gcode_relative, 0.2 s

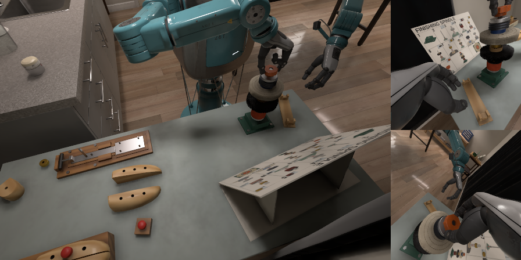R 482 -50 263, 0 -1 -100, 23 97 -1, 21, tips 15 22 124, 15 72 125, 7 44 67. L 481 161 130, -20 -41 -89, -90 44 0, 33, tips 15 -23 124, 23 -71 125, 7 -71 125. Base. Camera 865 -467 661, -56 22 -80, 43 90 -5

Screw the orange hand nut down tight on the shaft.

T1 G91 G1 X-0.1 Y-0.1 Z0.7 A-0.1 B0.0 C-22.1 S6.3
T1 M100 (middle) 0.0 0.0 -0.9
T2 G91 G1 X0.0 Y0.0 Z0.0 A0.0 B0.0 C0.0 S33.6
